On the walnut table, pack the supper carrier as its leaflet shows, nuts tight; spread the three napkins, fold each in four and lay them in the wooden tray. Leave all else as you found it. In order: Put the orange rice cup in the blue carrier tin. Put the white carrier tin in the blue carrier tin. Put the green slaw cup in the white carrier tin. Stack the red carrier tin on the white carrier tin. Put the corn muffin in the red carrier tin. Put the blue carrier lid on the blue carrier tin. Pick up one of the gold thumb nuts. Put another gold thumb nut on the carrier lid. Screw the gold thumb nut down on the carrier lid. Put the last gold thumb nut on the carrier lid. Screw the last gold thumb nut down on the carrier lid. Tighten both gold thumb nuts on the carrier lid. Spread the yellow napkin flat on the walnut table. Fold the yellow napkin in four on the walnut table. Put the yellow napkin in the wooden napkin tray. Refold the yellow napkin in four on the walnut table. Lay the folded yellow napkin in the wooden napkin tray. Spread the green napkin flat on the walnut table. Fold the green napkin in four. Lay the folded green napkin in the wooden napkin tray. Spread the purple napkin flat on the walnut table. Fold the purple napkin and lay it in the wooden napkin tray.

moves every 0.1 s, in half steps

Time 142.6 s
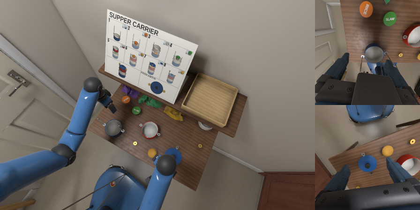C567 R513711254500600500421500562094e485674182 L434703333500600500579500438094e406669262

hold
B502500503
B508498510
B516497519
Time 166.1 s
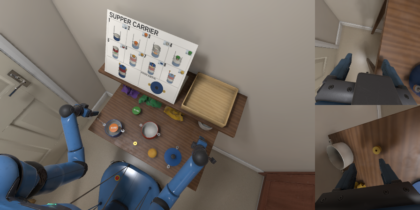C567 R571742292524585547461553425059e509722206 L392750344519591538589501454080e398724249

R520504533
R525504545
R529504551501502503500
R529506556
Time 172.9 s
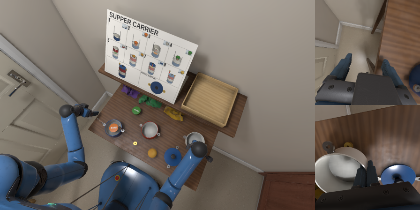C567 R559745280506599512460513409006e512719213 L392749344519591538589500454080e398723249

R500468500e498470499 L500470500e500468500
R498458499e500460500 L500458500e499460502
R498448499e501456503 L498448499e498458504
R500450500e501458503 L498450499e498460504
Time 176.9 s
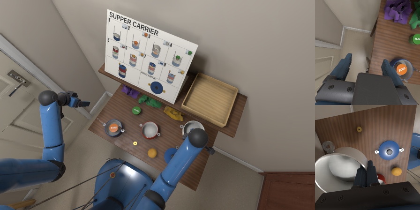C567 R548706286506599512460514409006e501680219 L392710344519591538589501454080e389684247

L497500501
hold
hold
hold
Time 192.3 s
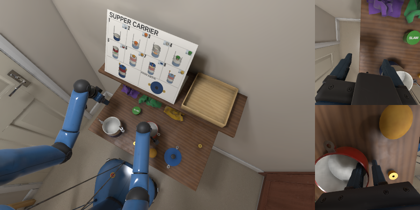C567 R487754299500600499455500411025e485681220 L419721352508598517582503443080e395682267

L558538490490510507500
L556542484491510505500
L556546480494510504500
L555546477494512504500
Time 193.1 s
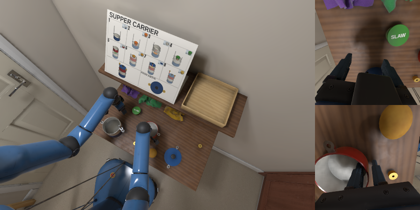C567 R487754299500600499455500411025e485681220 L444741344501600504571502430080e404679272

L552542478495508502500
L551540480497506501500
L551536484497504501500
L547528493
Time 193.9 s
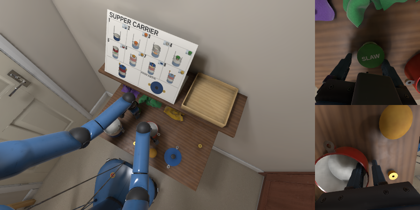C567 R487754299500600500455500411025e485681220 L464754342499600500568501427080e418672282

L522500519
L514500513
L507500508
L505498504
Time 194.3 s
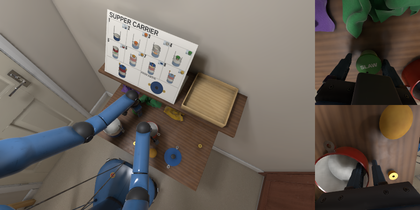C567 R487754299500600499455500411025e485681220 L468754346500600500568501427080e421668287

hold
hold
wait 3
L498502499
hold
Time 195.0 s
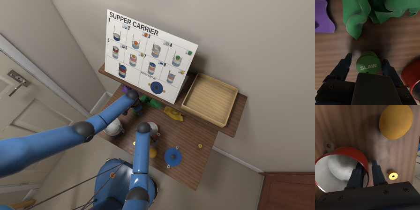C567 R487754299500600500455500411025e485681220 L468754346500600500568500427080e422668287

hold
hold
L502500496500500500496
L502500492
hold
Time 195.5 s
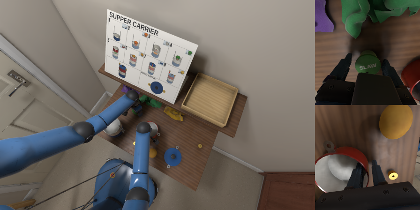C567 R487754299500600499455500411025e485681220 L468754345500600500568500427080e421668286

hold
L500498500500500500496
hold
L500500500500500500496
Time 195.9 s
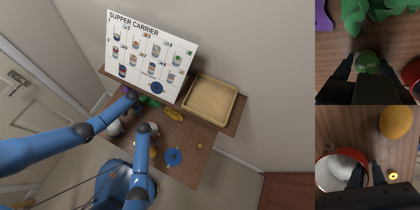C567 R487754299500600500455500411025e485681220 L468754345500600500568500427072e421669286

hold
L500498500500500500496
hold
L500500500500500500496
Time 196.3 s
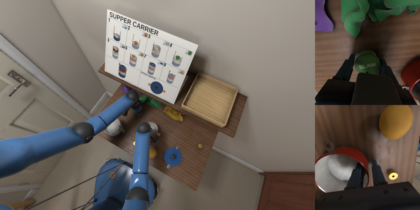C567 R487754299500600500455500411025e485681220 L468754345500600500568500427064e421669286

hold
L500500500500500500496
hold
L501498498500500500496
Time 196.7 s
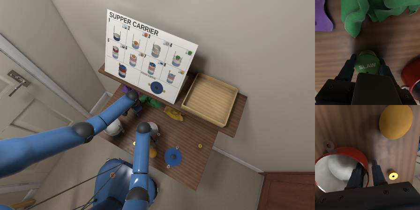C567 R487754299500600500455500411025e485681220 L468754345500600500568500427058e421668286

hold
hold
L498498499
L495496497
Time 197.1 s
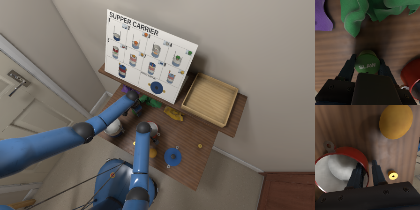C567 R487754299500600499455500411025e485681220 L468754344499600500568500427058e421669286

L488490492
L479484488500504500500
L467476480500508500500
L456468475500512500500
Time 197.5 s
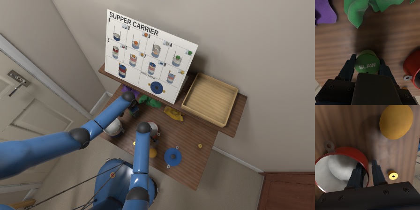C567 R487754299500600499455499411025e485681220 L462750341500600500565500424058e416673281

L451460477500514500500
L451452482500514500500
L455442488499514502500
L457434493499514502500
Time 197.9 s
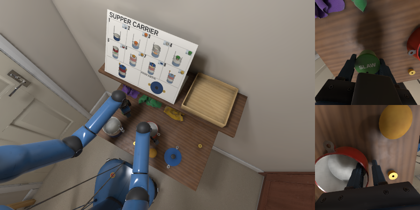C567 R487754299500600500455500410025e485681220 L453740338500600501557501418058e407679272

L460432497499514502500
L462436496499512502500
L462444487499510502500
L464454474500508500500
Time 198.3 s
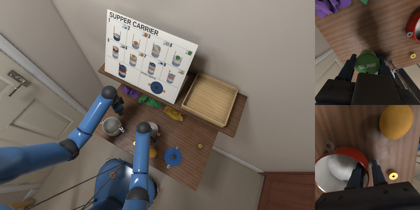C567 R487754299500600499455499411025e485681220 L445726336500600501549501413058e403680269

L467468458500506500500
L471482444
L472494436
L475500435
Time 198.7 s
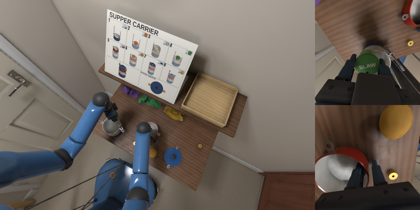C567 R487754299500600499455499410025e485681220 L437722323500600501547501412058e397683259

L481502442
L484502453
L488504468
L492506479
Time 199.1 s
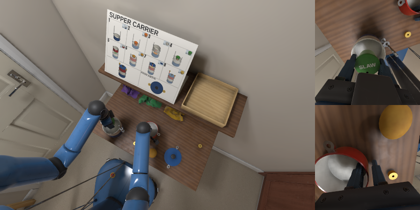C567 R487754299500600500455500411025e485681220 L434723314500600501547501412058e392684250

L497510488
L499518493
L499526497
L500534500
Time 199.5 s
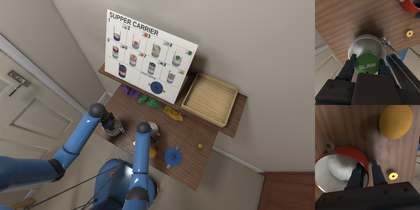C567 R487754299500600500455500411025e485681220 L434727313499600501547501412058e390684248

L500540500
L500540500
L498536499
L498532499
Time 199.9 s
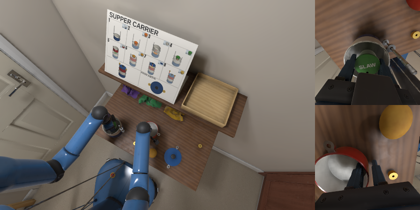C567 R487754299500600500455500411025e485681220 L434736313500600501547501412058e389684247

L500522500
L500512500
hold
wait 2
L500500500
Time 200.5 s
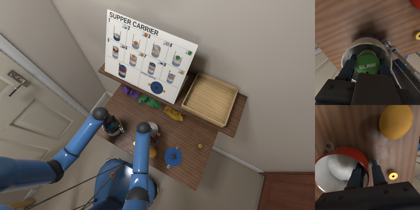C567 R487754299500600500455500411025e485681220 L434739313500600501547501412058e389684246

L500502500
L500504500
L500504500
L500504500
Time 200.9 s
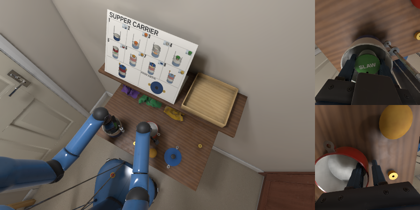C567 R487754299500600500455500411025e485681220 L434740313500600501547501412058e389684246

L500504500
L500504500
L501504498
L501506498
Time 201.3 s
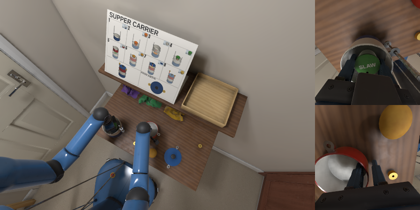C567 R487754299500600500455500410025e485681220 L434740313500600501547501412058e389684246

L500500500
hold
hold
hold
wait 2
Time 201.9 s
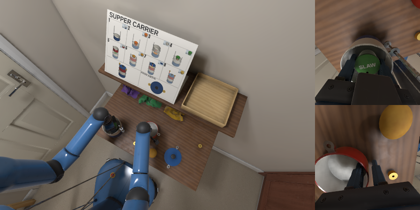C567 R487754299500600500455500411025e485681220 L434740313500600501547501412058e389684246

L501500498500500500510
L501500498500500500505
hold
hold
hold
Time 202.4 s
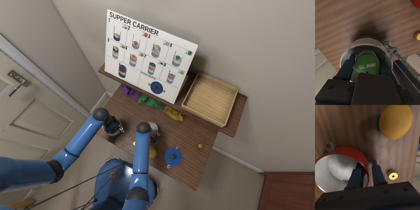C567 R487754299500600500455500411025e485681220 L434740313500600501547501412063e389684246

hold
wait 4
L500496500500500500503
L500492500
L500482500
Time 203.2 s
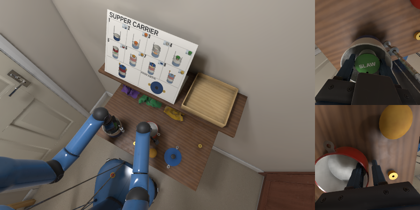C567 R487754299500600500455500411025e485681220 L434739313500600501547501412066e389684246

L500470500
L498460499
L500452500
L500450504
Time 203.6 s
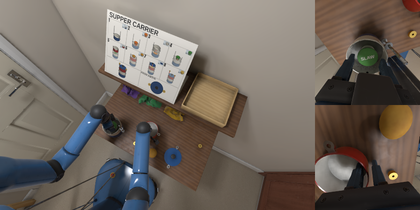C567 R487754299500600500455500411025e485681220 L434729313500600501547501412066e390684247

L502452510
L502456523500498500500
L503464541503496499500
L504474557506492496500
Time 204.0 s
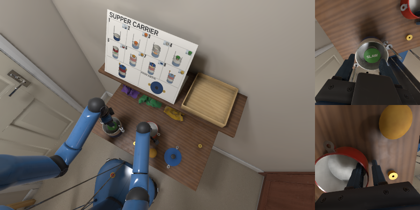C567 R487754299500600500455500411025e485681220 L434721318500600502548501412066e393684252

L505482569507488494500
L502486576508486493500
L499486579510486493500
L489486575512484493503
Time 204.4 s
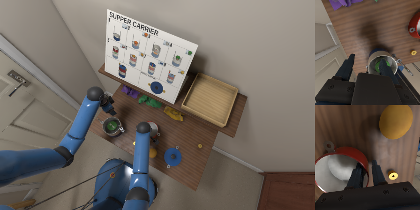C567 R487754299500600500455500411025e485681220 L435718334505600508557504418066e397683262

L477488564511482492500
L458488551511478492506
L443488542511478492500
L434488533510478489505
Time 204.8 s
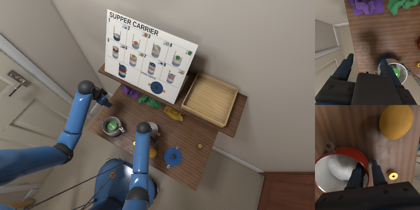C567 R487754299500600500455500410025e485681220 L426715346509598517569506428072e396682265

L430488531510476489500
L427490523509476491503
L430492509506478492500
L432494490505482494500
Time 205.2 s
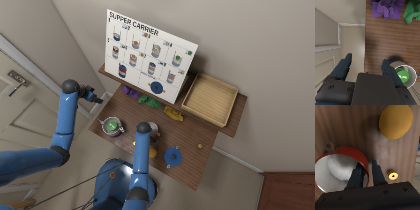C567 R487754299500600499455499411025e485681220 L408713351514596525582503443080e391683262

L433496473505484494500
L437498464503484495500
L445498466502488496500
L460500472501492498500
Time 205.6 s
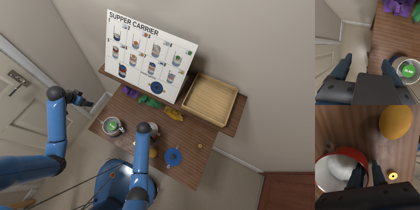C567 R487754299500600500455500411025e485681220 L397713344515595528587501451080e389684253

L475500484501494498500
L486500491
L493500497500498500500
hold
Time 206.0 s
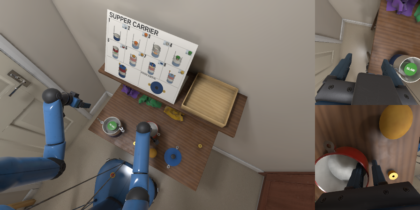C567 R487754299500600499455500411025e485681220 L393713342515594529589500454080e389684250

L501500498
hold
hold
R500500500500500500475
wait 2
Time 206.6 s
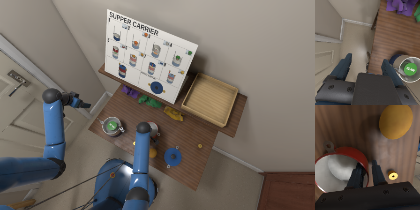C567 R487754299500600499455500411025e485681220 L393713342515595529589500454080e389684250

hold
hold
hold
hold
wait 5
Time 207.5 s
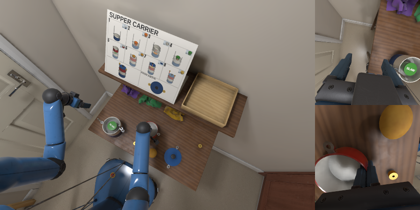C567 R487754299500600500455500411006e485681220 L393713342515595529589500454080e389684250

R500492500
R500484500
R498472499
R496460498503500499500
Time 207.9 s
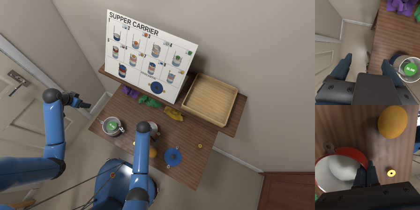C567 R487750299500600500455500411006e485681220 L393713342515595529589500454080e389684250

R495442497506498496500
R493428497510498493500
R489420495515498492500
R488416492518496491500
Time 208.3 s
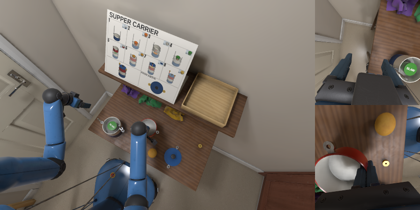C567 R485734298505599509457510410006e485683214 L393713342515595529589500454080e389684250

R488414492518494491500
R486414491518496491500
R481418493516496490500
R474426494513496491500
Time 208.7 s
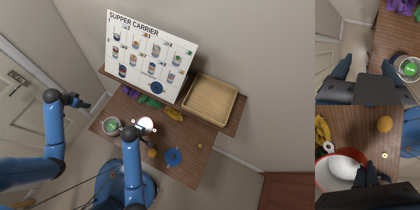C567 R481715296512597522462524411006e484684208 L393713342515595529589500454080e389684250

R456444499507494494500
R438460504501494498500
R425476509495494502500
R415488511491494505500
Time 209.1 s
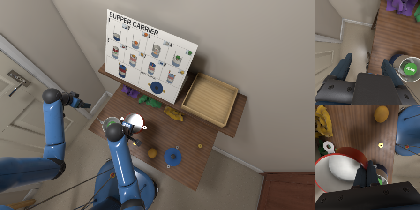C567 R467708297511597521466524409006e481683212 L393713342515595529589500454080e389684250

R411492511491492505500
R413492510489494504500
R413494508489496506500
R410496509488496507500
